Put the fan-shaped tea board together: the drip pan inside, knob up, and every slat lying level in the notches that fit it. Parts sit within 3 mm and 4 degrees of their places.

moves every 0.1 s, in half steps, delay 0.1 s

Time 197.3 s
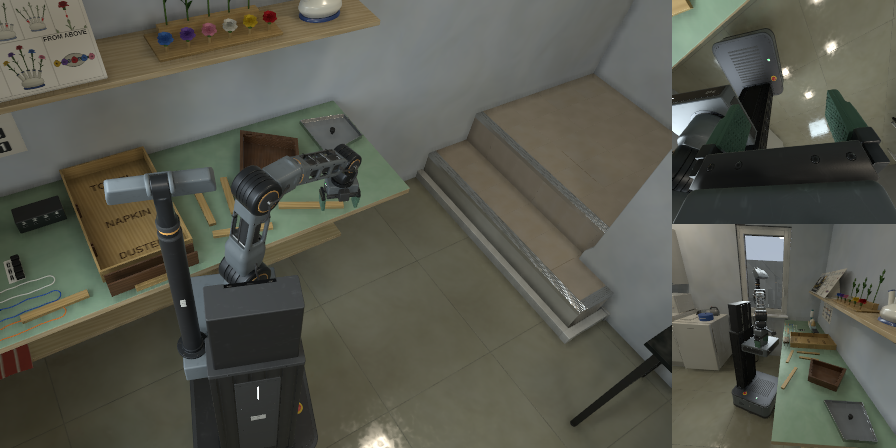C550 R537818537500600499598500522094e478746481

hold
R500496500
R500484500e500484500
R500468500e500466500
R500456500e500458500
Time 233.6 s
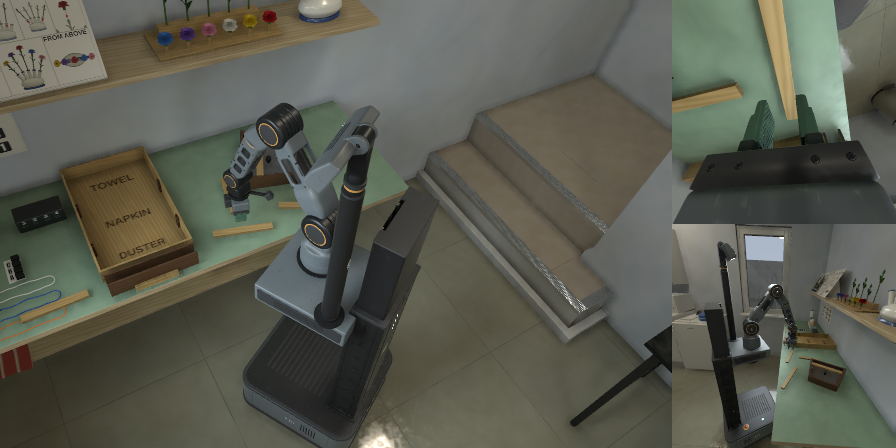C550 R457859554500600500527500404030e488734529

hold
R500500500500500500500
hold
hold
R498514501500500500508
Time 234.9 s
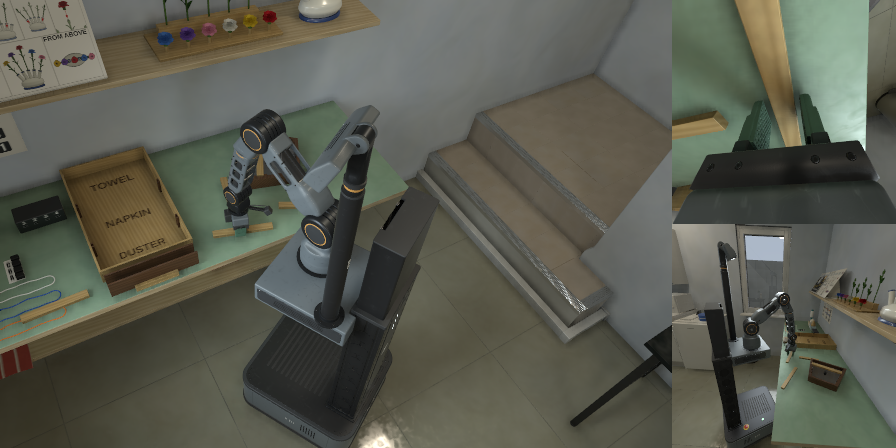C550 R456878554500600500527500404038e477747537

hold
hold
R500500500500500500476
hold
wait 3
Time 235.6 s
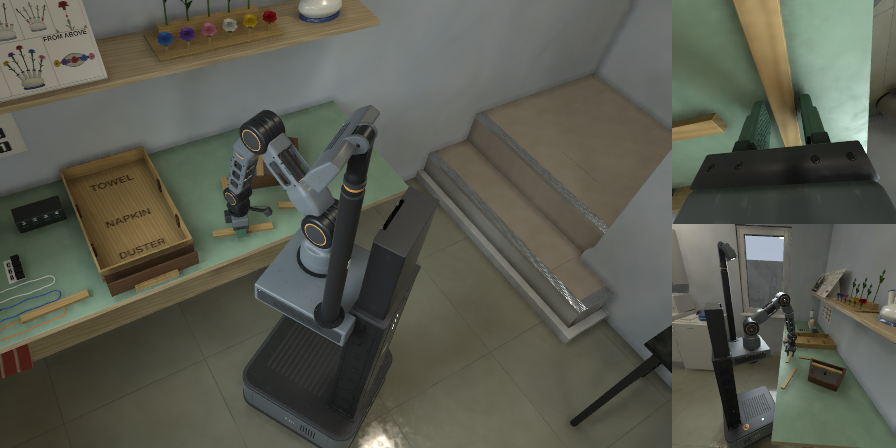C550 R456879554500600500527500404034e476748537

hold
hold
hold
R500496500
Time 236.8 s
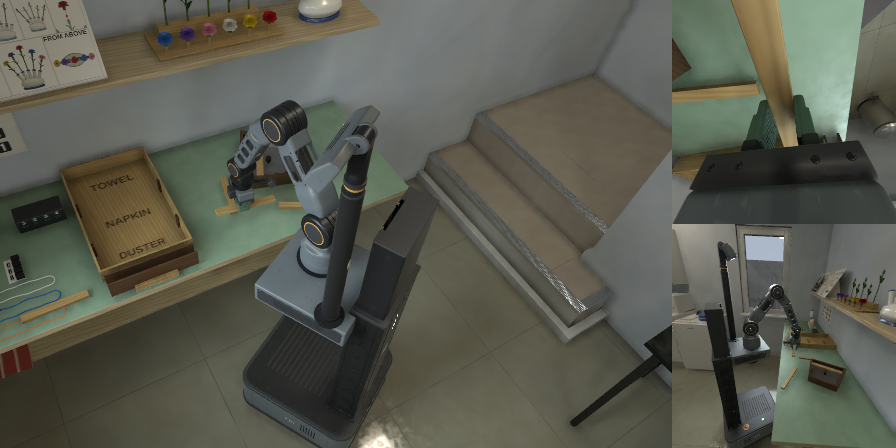C550 R459855566499600499546500411025e491734533

R530500621500442500500
R529502623498442501500
R530500625498442501500
R531500622500442500500
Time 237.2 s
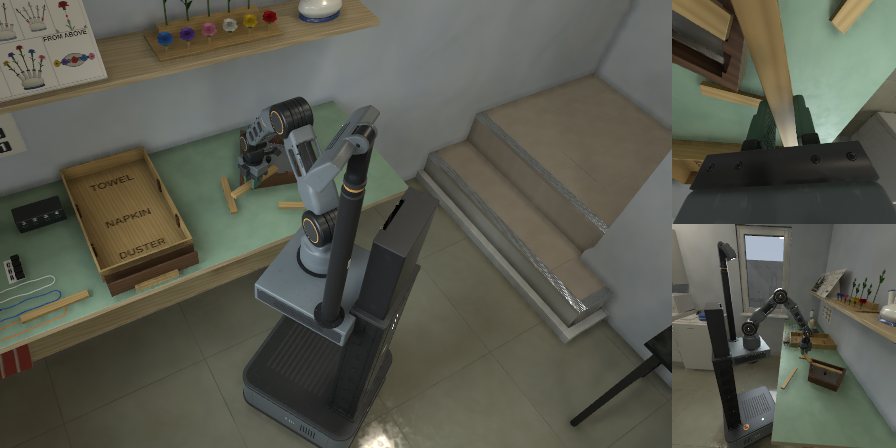C550 R465855593499600497580499440025e495740545

R531502622501440502500
R530502621500442500500
R531502622500442500500
R528504617500444500500
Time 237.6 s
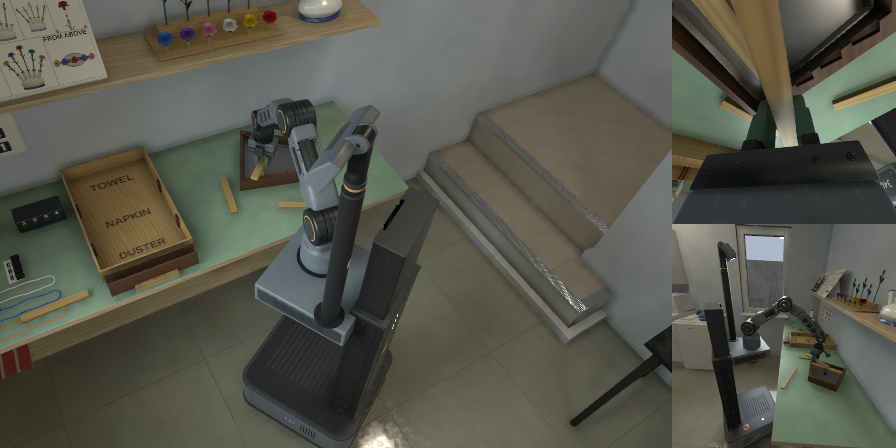C550 R472855620500600495598499481025e499751559

R521522589500458500500
R514540559500472500500
R506538528502486499500
R502524508
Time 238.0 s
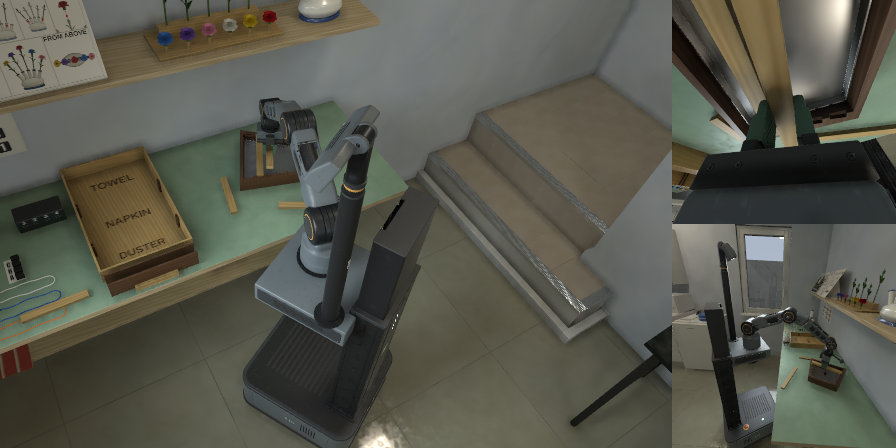C550 R477860637501600494600500510025e501767570

R498510501
R497502499500500500500
hold
hold
hold
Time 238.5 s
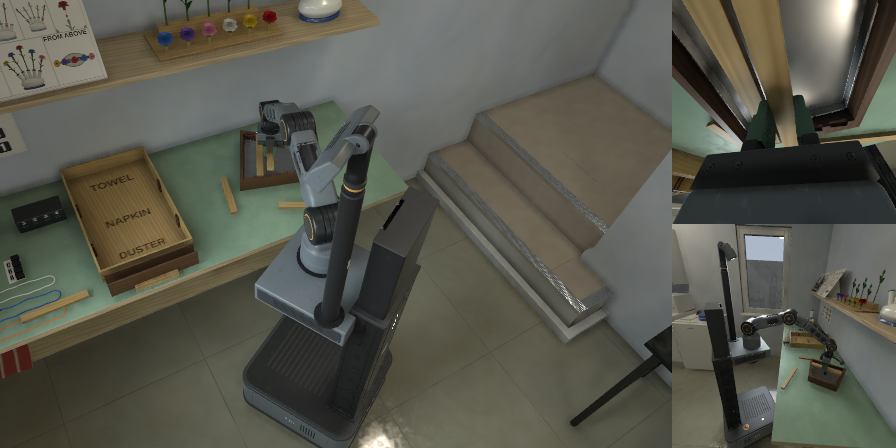C550 R477862638501600495599499510025e500770571

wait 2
R502504499
R502510499
R500518500
R500520500
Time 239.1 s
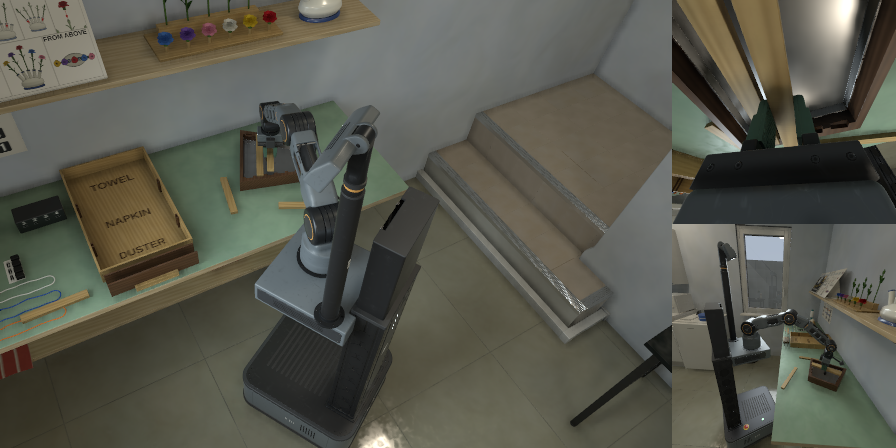C550 R477865637501600495599499510025e500772571

R499514503
R500506504
R501506502503498501500
R500508500507500501500
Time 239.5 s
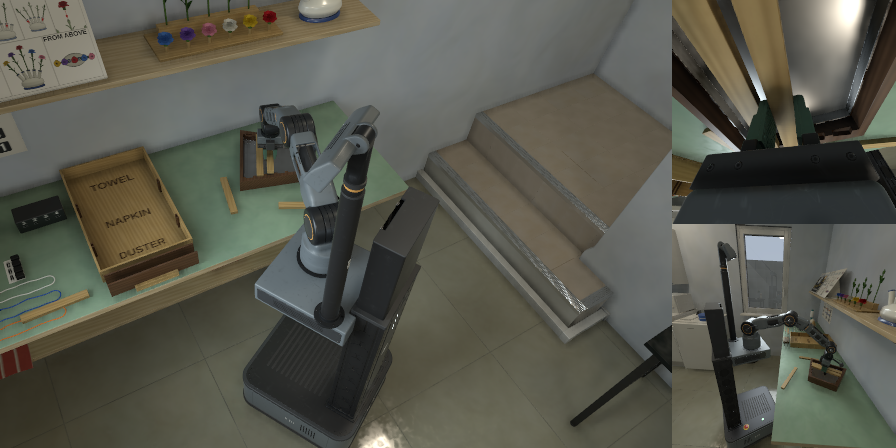C550 R477867638501600495599499510025e500773572

R499508498507500501500
R499506498
R500502500503500501500
hold
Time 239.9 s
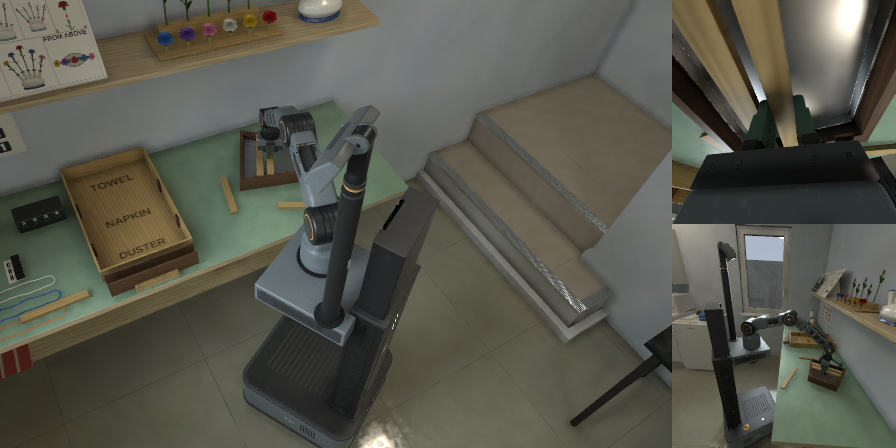C550 R477868638501600499599499511025e500772571

R500500500
hold
R500500500500500500510
R500500500500500500505
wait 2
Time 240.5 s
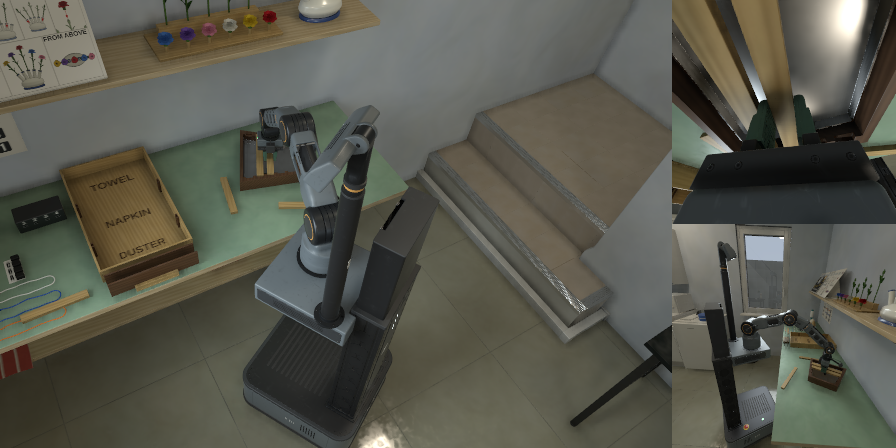C550 R477868638501600500599500511034e500772571

hold
hold
R500498500
R500484500
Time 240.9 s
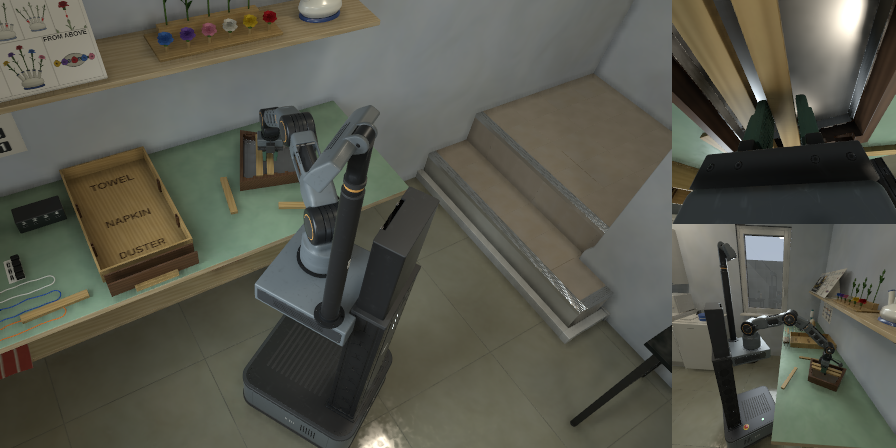C550 R477868638501600500599500511030e500772571

R503466496500498500500
R516450484500486500500
R533442468500470500500
R551460452500454500500
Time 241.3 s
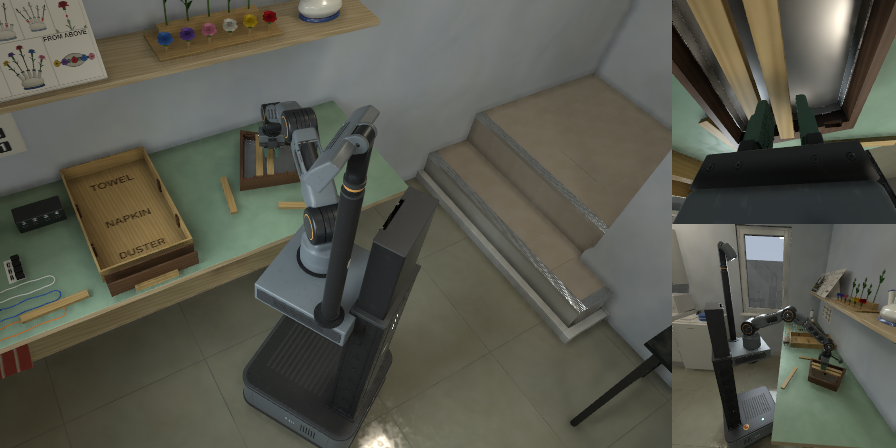C550 R479860635500600500598500519030e501765569

R565484439500442500500
R569498435499438498500
R570500432499436498500
R570500432500436500500
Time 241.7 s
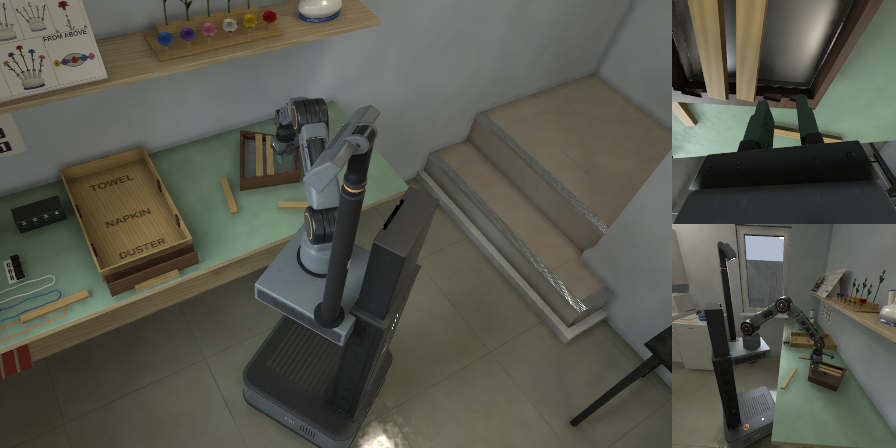C550 R495856620500600500577499564030e510748560

R571500434500436500500
R569500435499438498500
R571500434499436498500
R571500434499436498500
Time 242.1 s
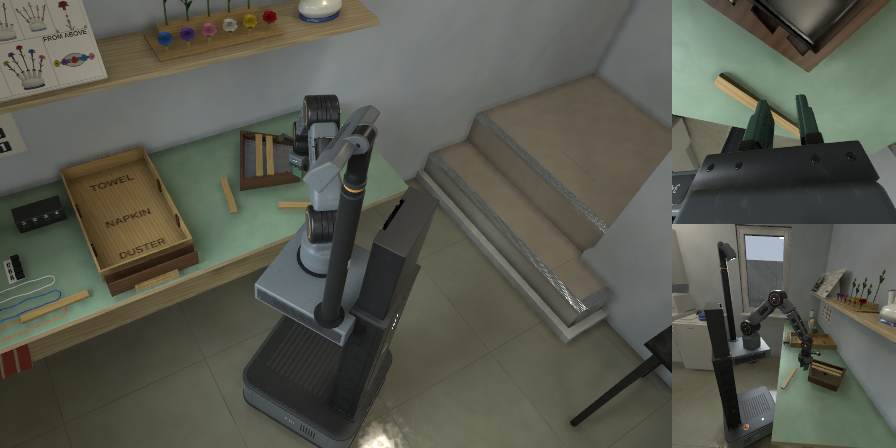C550 R509856607500600500543499590030e516741555

R569502435499438498500
R563506440500442500500
R552512449500450500500
R531516469499470498500
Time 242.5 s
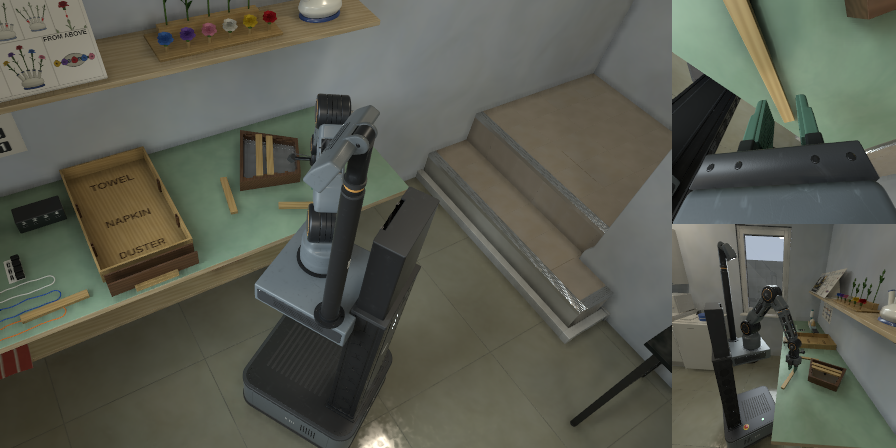C550 R523857593500600501499499600030e524735549

R512516489499488498500
R502512499
hold
R500500500
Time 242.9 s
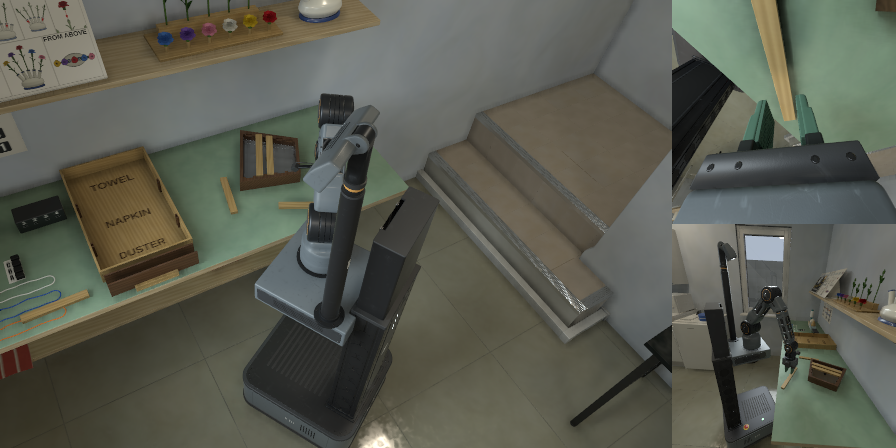C550 R526860590500600500489500599030e526735550

hold
hold
R499514498500500500508
R498530496
R498550496
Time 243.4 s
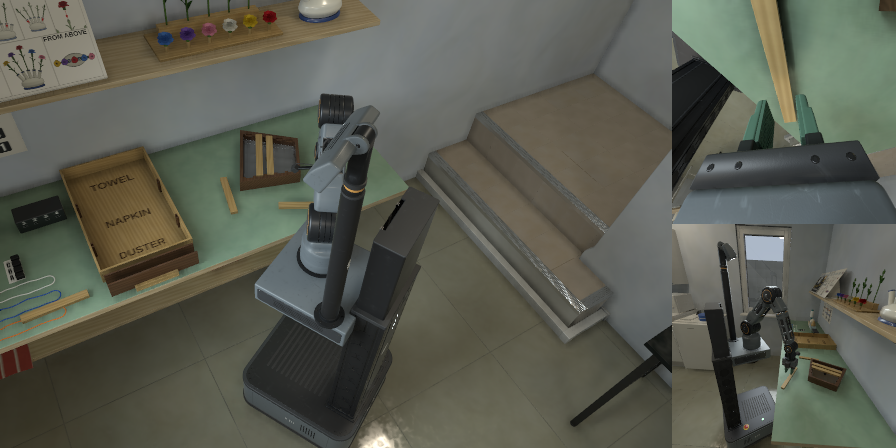C550 R526863590500600500489500599034e525737552

R498564496
R499560498
R500546500
R502530499
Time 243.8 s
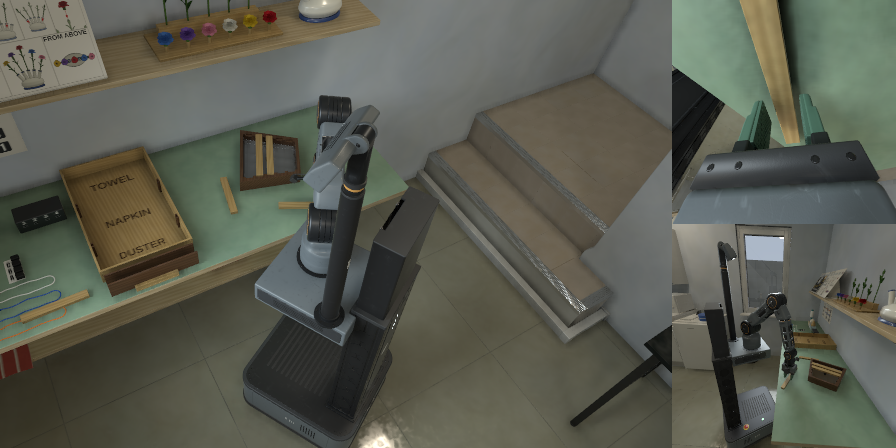C550 R526875589500600500489500599038e525744559

R500516500
hold
hold
hold
R500500500498500501476
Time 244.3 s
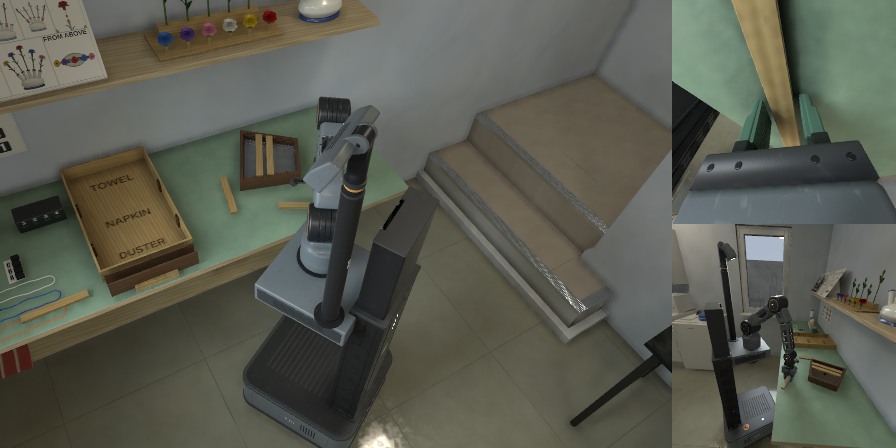C550 R526878589500600500489500599038e525747562

hold
hold
hold
hold
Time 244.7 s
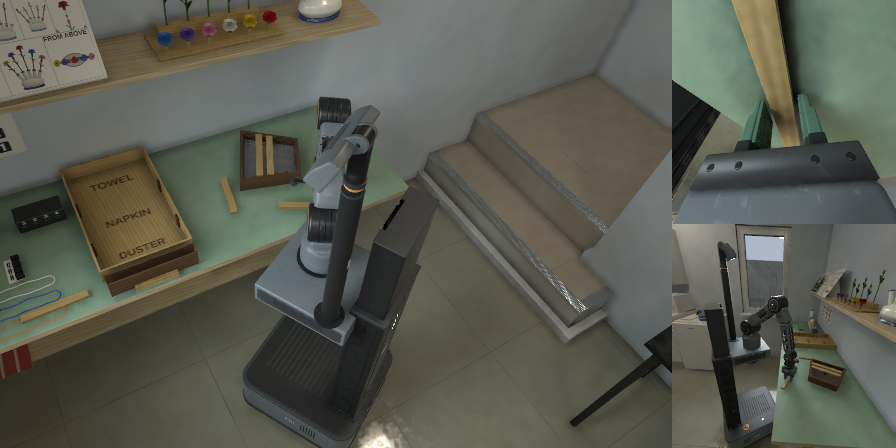C550 R526878589500600499490501599026e525748562

hold
R502490499
R502474499
R498448501
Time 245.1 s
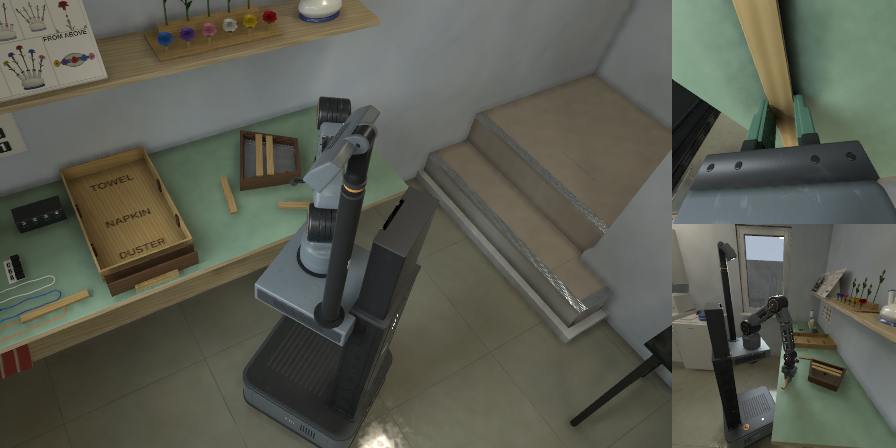C550 R526877589500600499490501599025e525747562

R496420502500502500500
R479410512500514500500
R450418530500532500500
R423444547499548498500
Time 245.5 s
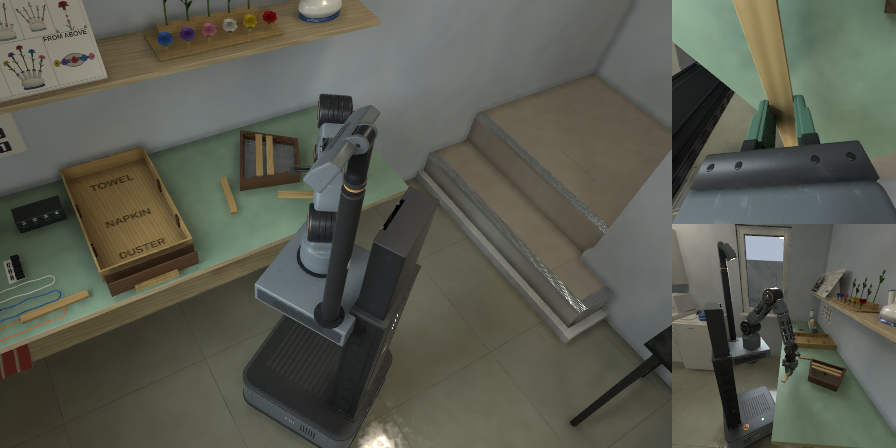C550 R524862590500600500494500600025e524736551

R407476555499560498500
R400496559500564500500
R398502560500564500500
R401502561500566500500
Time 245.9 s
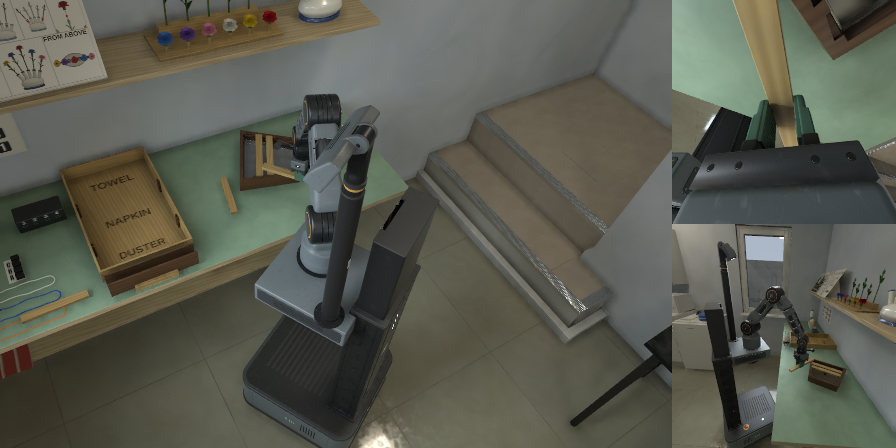C550 R505854602502600500537500593025e515737551

R401500561498566501500
R399500562498566501500
R399502562499566498500
R398502560499566498500
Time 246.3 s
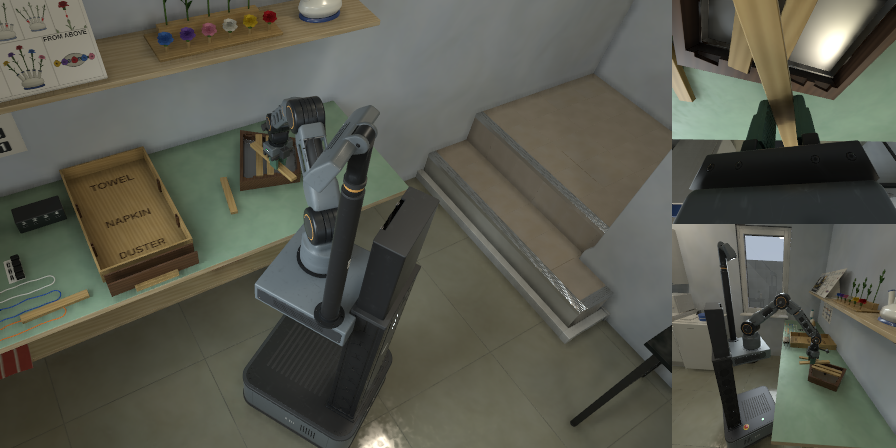C550 R480854617502600497581500558025e501751560

R398502560498566501500
R414512552499556503500
R442532536501538502500
R468538520500522500500
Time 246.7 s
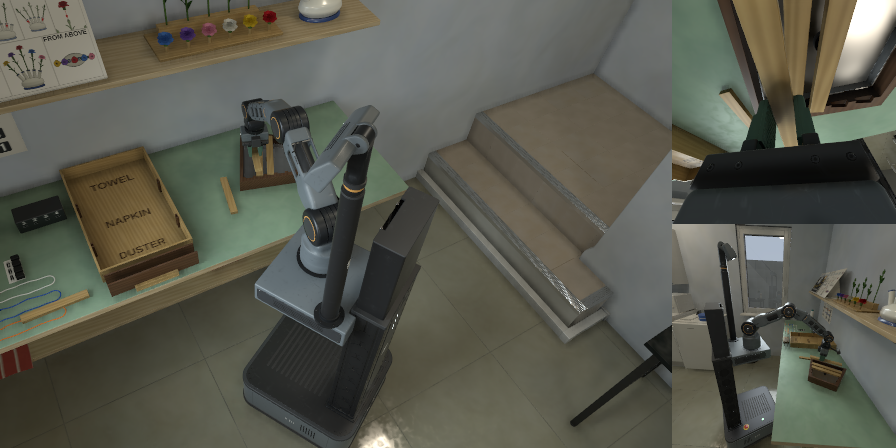C550 R460856629501600495599499517025e492767566

R487530509
R499516503
R503506501
hold
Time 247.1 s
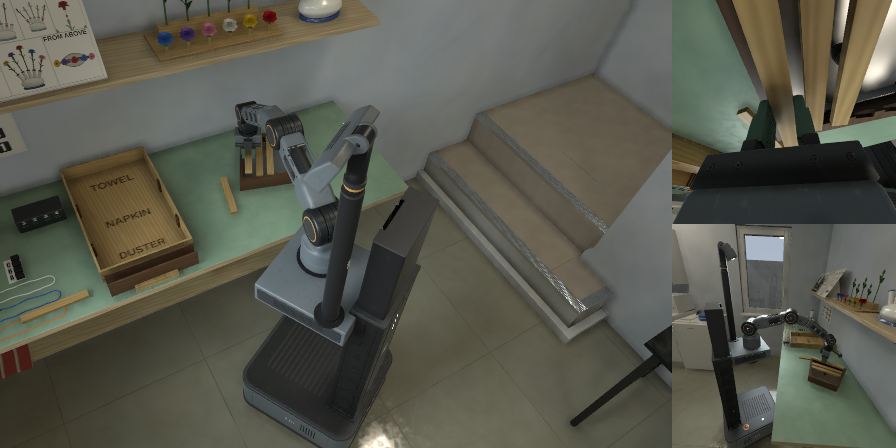C550 R457861631501600495599499511025e491772567

R500500500
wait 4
R501504502503500501500
R501510502
R501516502
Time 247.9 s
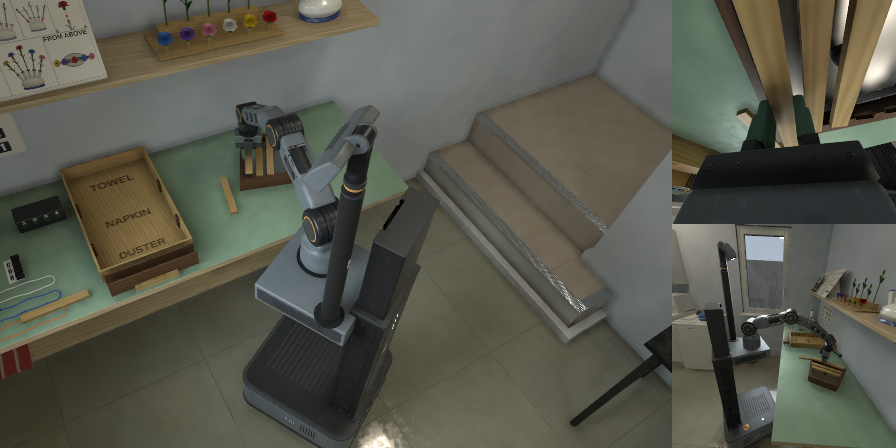C550 R457862632501600496599500511025e491772567

R501520502
R501514502
R499508503
R499506503504502500500
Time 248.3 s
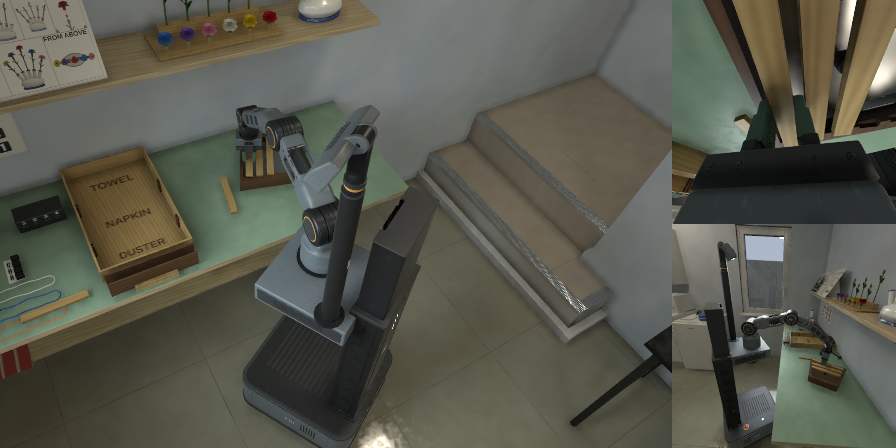C550 R458865632501600496599500511025e491774568

R500508500507502501500
R500508500505500502500
R502506499504500500500
hold
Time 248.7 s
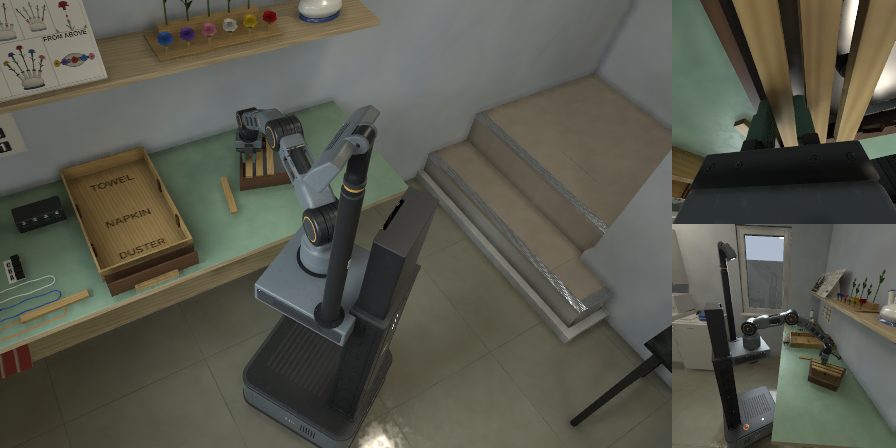C550 R458867632500600500599500510025e490773567

R499500498
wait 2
R500502500500500500510
R500500500500500500505
hold
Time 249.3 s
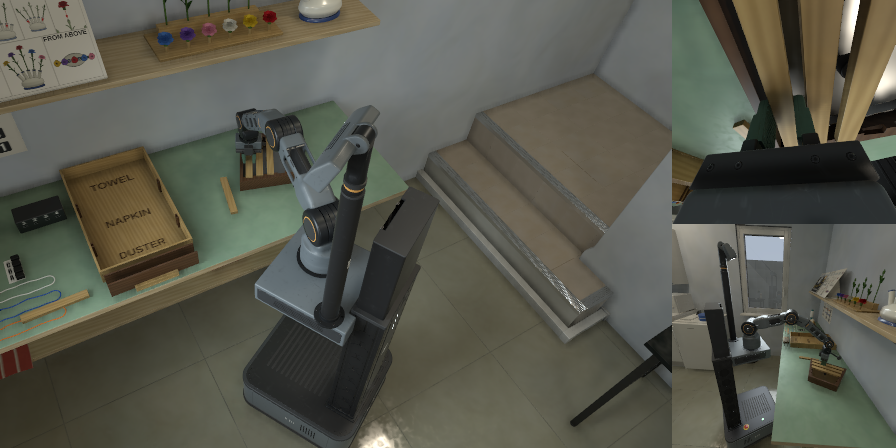C550 R457868632501600501599499510025e490773567

R500500500
hold
hold
R500498500
R499486498
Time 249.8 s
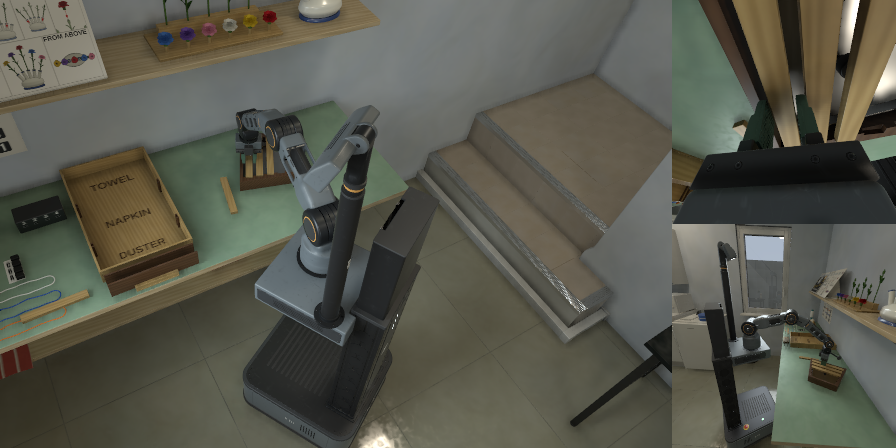C550 R457868632501600501599499510030e490773567

R498470496
R491452480500496500500
R482444460500492500500
R470462432498486501500
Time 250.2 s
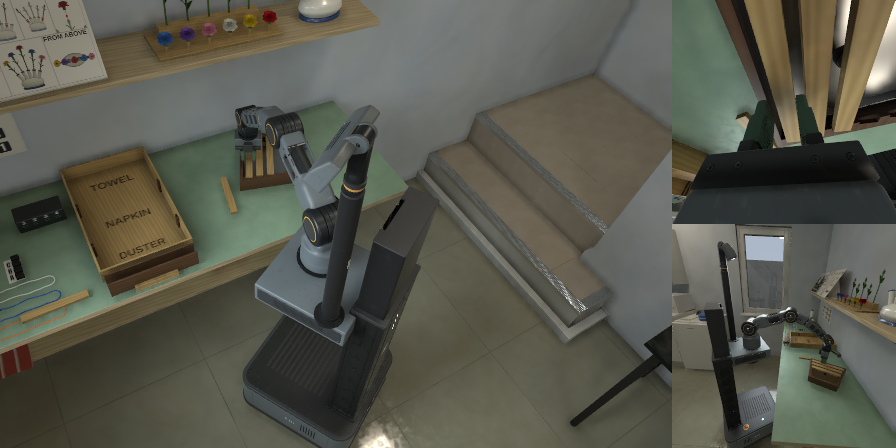C550 R457861630501600501599499511030e490768565

R457484409498482501500
R454498400500480500500
R454500400500480500500
R461506412498482501500
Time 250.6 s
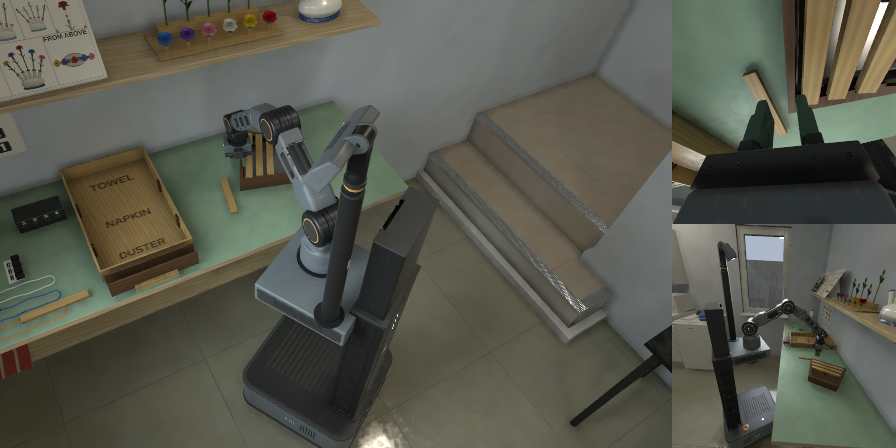C550 R447856609500600501597500526030e485753553

R468512429498486501500
R481516458497492499500
R493516483
R499512498
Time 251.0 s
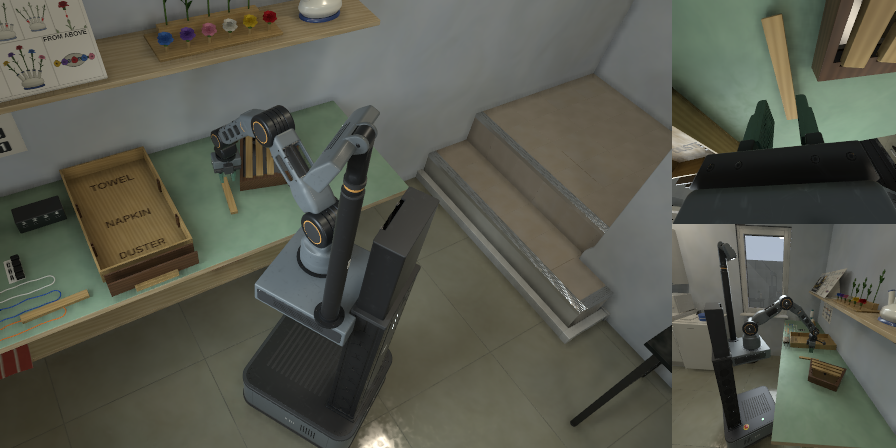C550 R441859596500600500594500534030e482752549

hold
hold
hold
hold
R500512500501500502508
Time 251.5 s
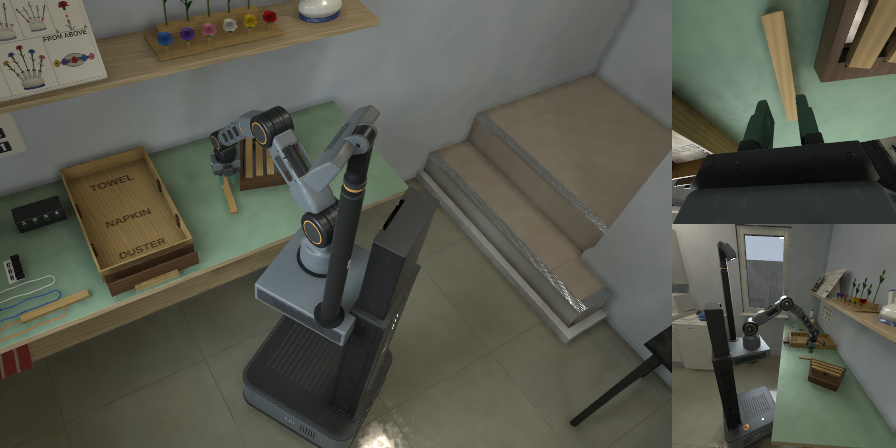C550 R441860596500600500594500534030e482753549

R502530499
R504552498
R504564498
R504560498
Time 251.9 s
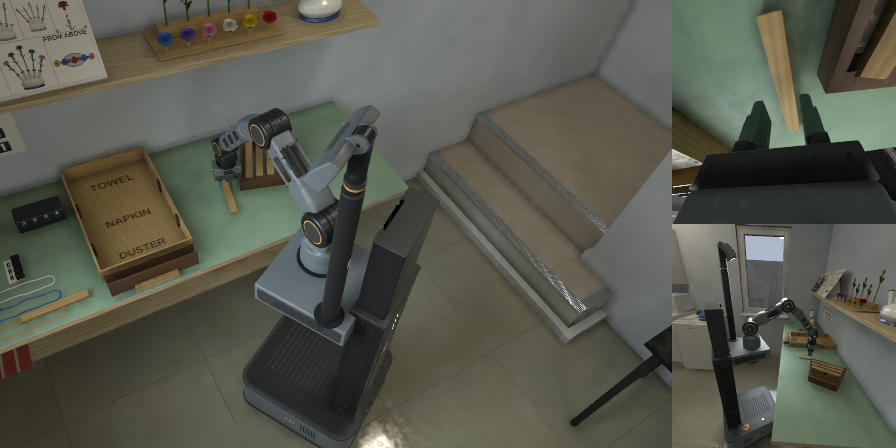C550 R441868595500600500594501534038e481756551

R503546501
R500530500
R500516500
hold
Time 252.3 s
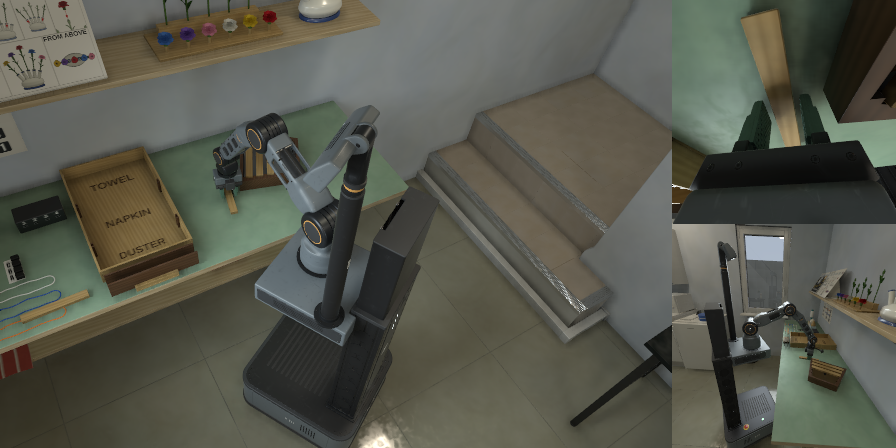C550 R442878595499600500594501534038e478763554

hold
hold
R500500500502500499476
hold
hold
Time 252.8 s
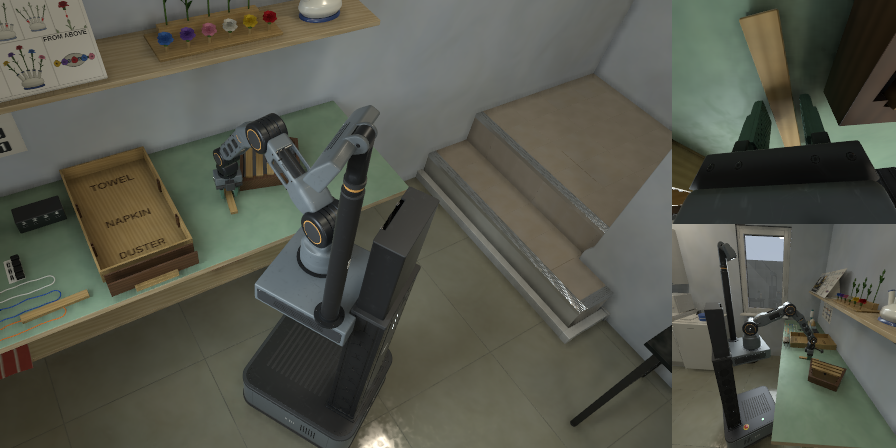C550 R442878595500600501594500534038e478763554

hold
hold
hold
hold
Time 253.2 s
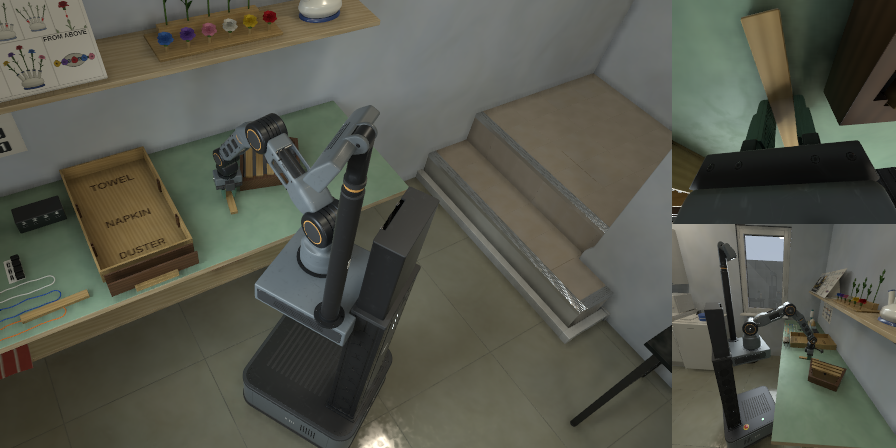C550 R442878595500600501594500534025e478763554

hold
R500490500
R500472500
R501446502
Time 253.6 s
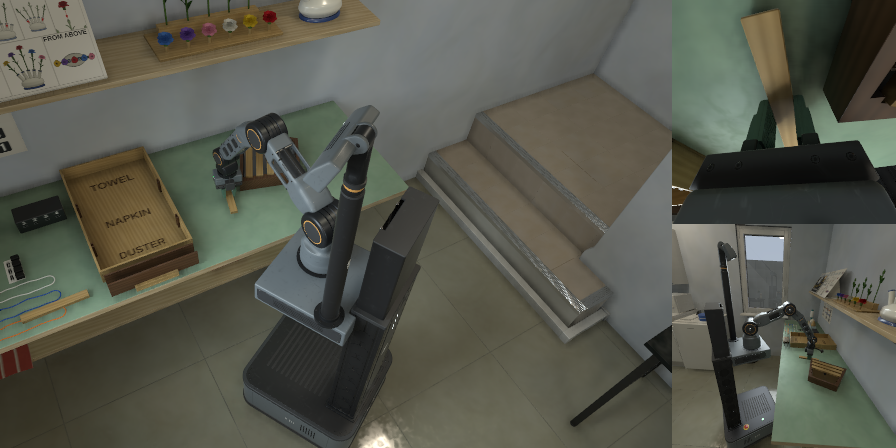C550 R442876595500600501594500534025e478763553

R504418503
R520408516497502499500
R548420542497506499500
R573448567497510499500
